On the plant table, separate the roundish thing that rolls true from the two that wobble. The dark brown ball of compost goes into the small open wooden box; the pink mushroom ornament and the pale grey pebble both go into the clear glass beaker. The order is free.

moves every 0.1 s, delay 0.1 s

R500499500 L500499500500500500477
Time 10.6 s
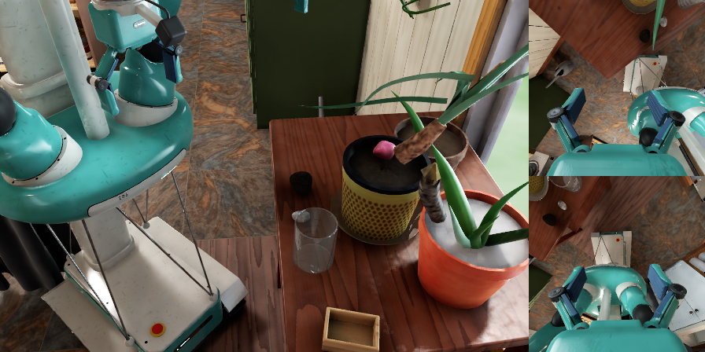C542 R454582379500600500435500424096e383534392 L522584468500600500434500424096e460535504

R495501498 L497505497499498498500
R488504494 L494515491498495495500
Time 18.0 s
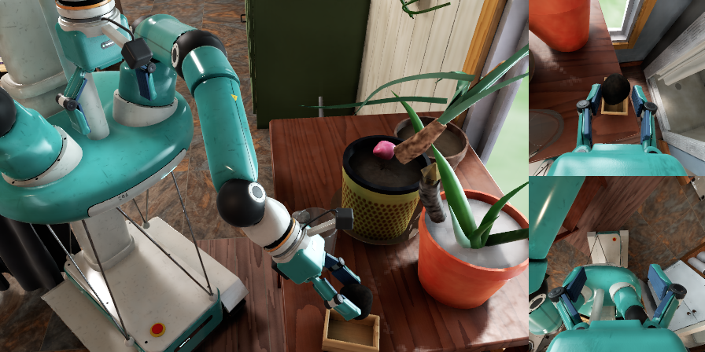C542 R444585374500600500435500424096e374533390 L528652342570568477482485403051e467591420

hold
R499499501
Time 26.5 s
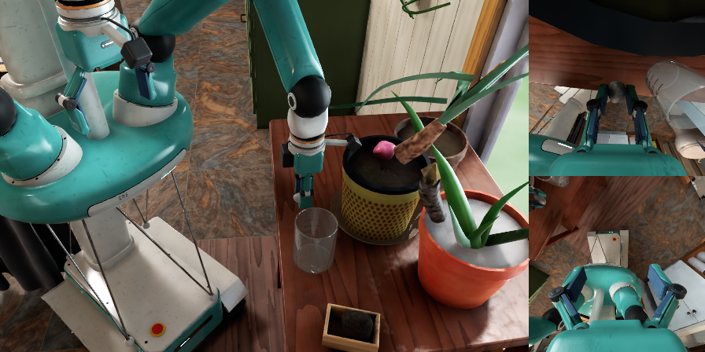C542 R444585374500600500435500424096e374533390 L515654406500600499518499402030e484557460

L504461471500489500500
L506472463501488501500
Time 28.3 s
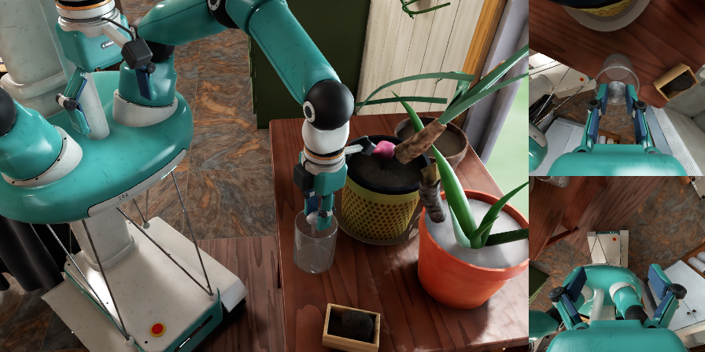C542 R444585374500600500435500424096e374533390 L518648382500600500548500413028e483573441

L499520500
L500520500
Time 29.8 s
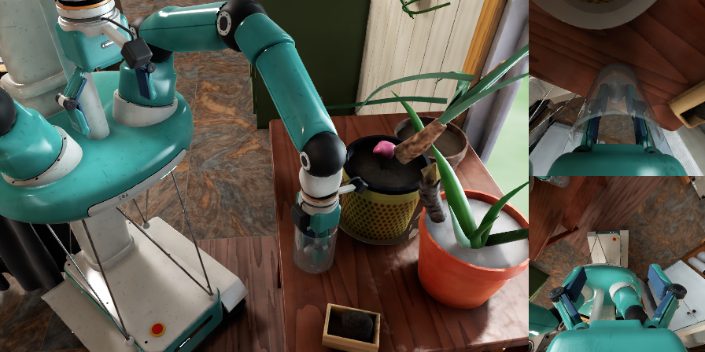C542 R444585374500600500435500424096e374533390 L518669381500600500548500413028e486581438

hold
hold
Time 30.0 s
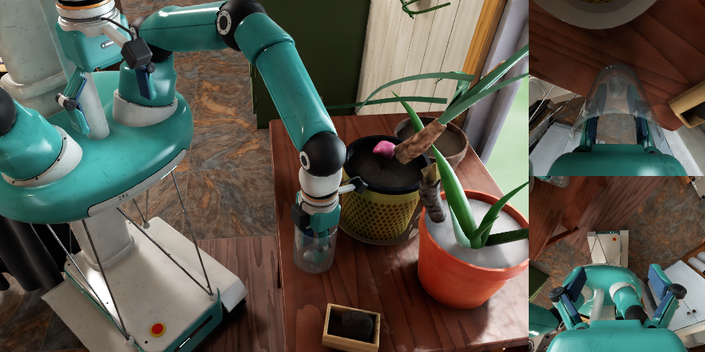C542 R444585374500600500435500424096e374533390 L518669382500600500548500412033e486581439

hold
L499488500
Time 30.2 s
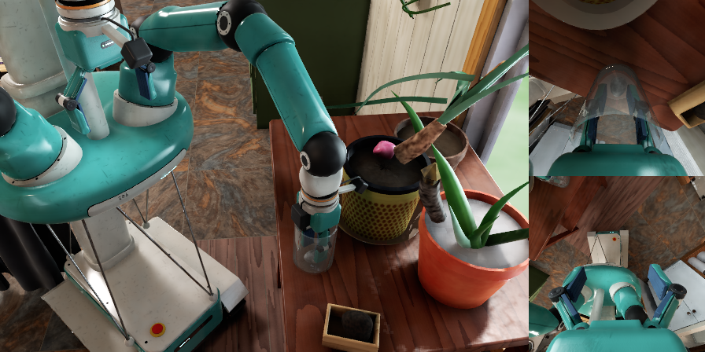C542 R444585374500600500435500424096e374533390 L518669382500600500548500413033e486582439

L499476500
L500469500
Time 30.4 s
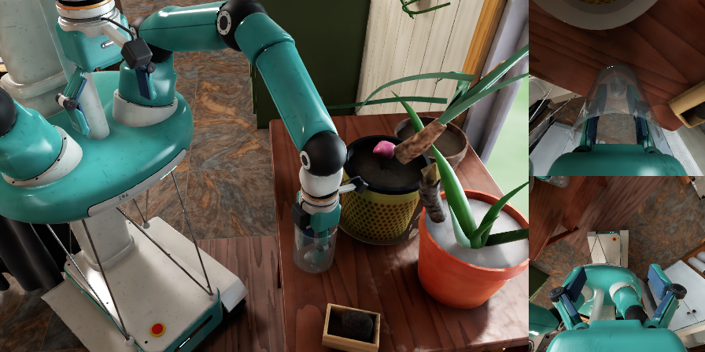C542 R444586374500600500435500424096e374533390 L518666381500600500548500413033e485579439

L499468500
L500468500
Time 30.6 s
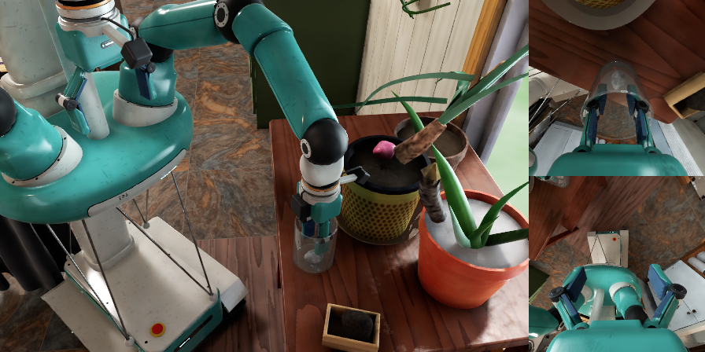C542 R444585374500600500435500424096e374533390 L518658381500600500548500412033e484576440

L500468500
L499469501500499500500
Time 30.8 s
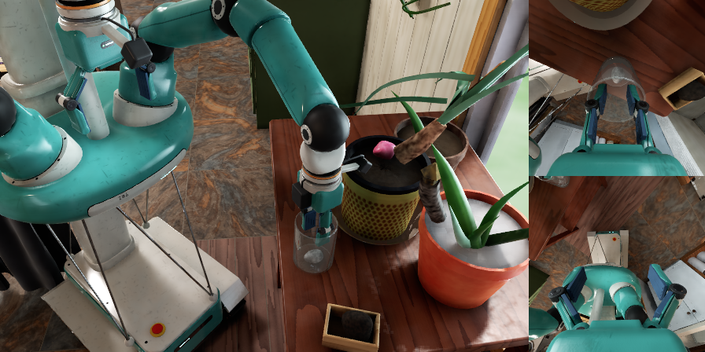C542 R444585374500600500435500424096e374533390 L519653381500600500548500412033e483574441

L499470501498498501500
L496472506494494502500
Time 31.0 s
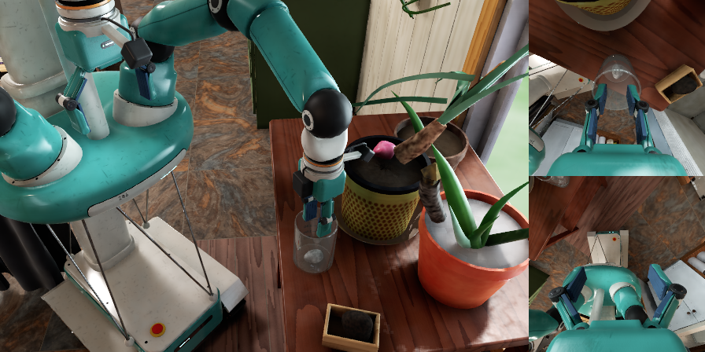C542 R444585374500600500435500424096e374533390 L518647382500600500549500413033e482571442

L492473513491490503500
L487471523489488503500
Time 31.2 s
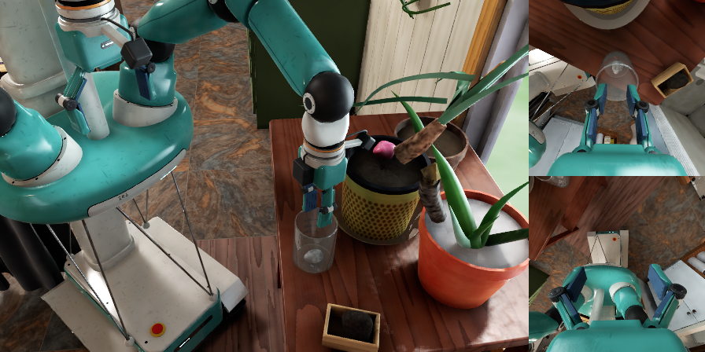C542 R444586374500600500435500424096e374533390 L517641383498600494554496416033e482564448

L484470532488488504500
L483470539487487504500
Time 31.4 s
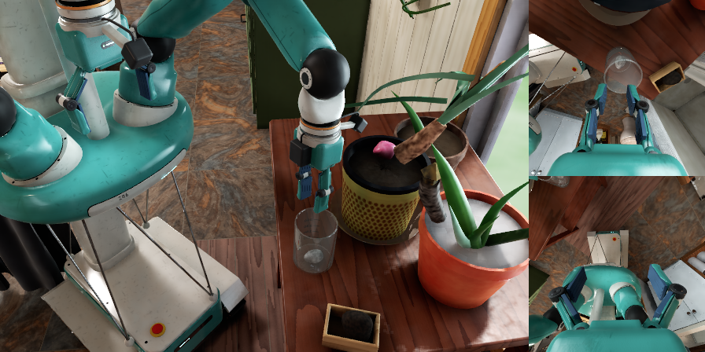C542 R444586374500600500435500424096e374533390 L514635388497599486561490422033e480554459

L484472543488487503500
L486473545488488503500
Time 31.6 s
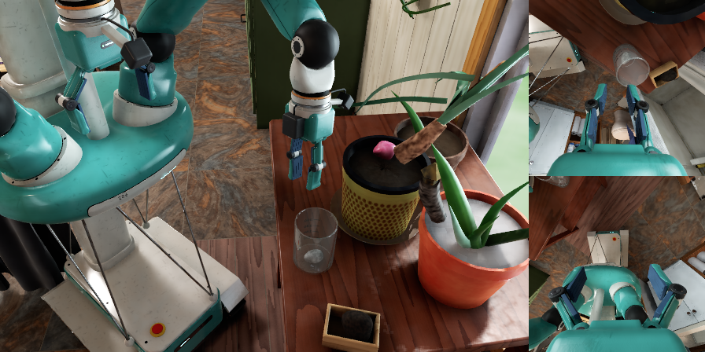C542 R444585374500600500435500424096e374533390 L511629397496597476569485429033e476546472

L488475546489489504500
L492477548489488504500
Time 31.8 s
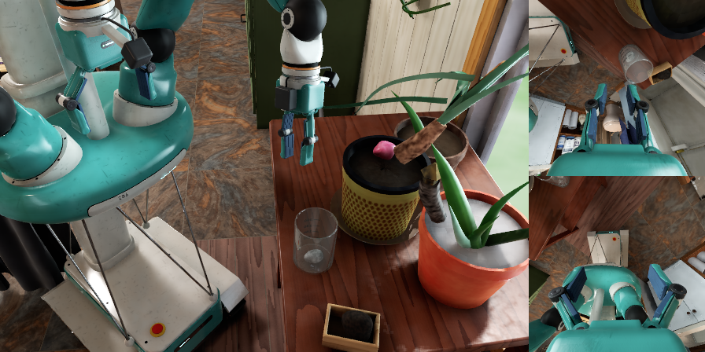C542 R444585374500600500435500424096e374533390 L508624407497594467575480437033e472540484

L497479548488488504500
L503482547488487504500
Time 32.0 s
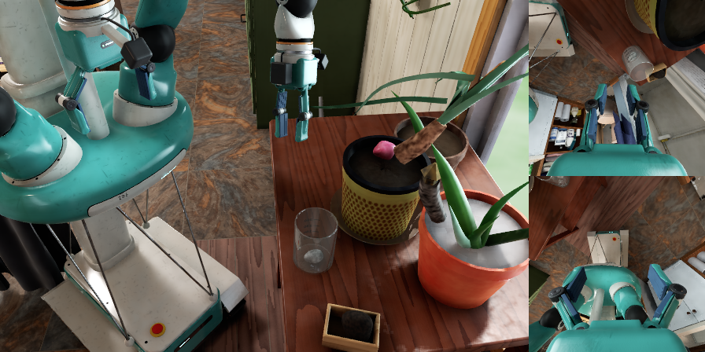C542 R444585374500600500435500424096e374533390 L507619417498591459581477446033e466537496

L508485544488487504500
L515490539488487504500
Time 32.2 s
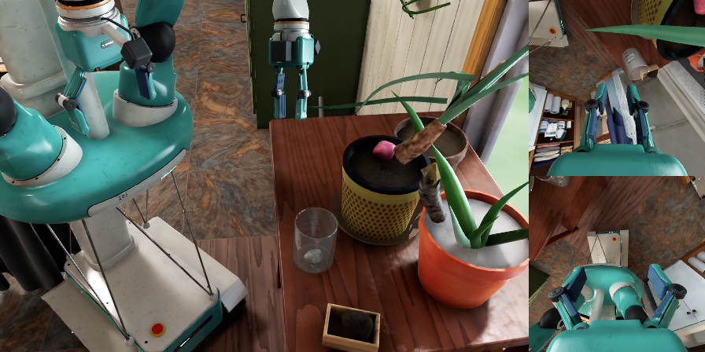C542 R444585374500600500435500424096e374533390 L508616427500587450587475457033e461535504

L521493535488488504500
L527498529488488505500
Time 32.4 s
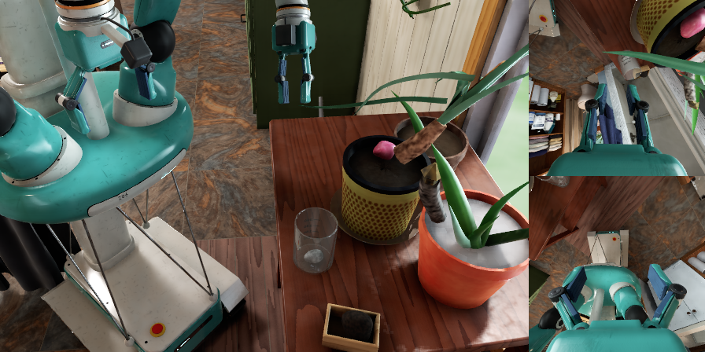C542 R444585374500600500435500424096e374533390 L512614435503582442591474468033e458535508

L531502523488487505500
L536506517488487505500
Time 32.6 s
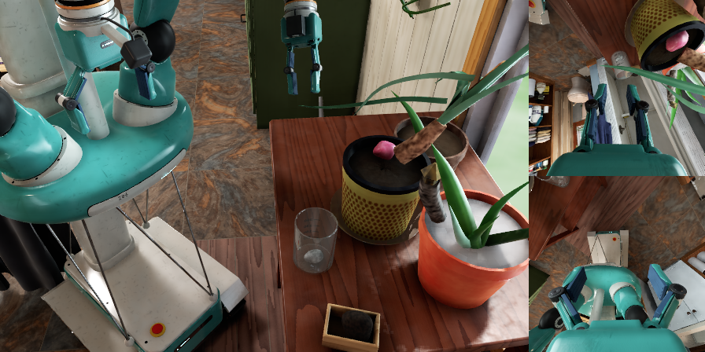C542 R444585374500600500435500424096e374533390 L520614442506575434595476481033e460536509

L539509512488488505500
L541513505488488505500
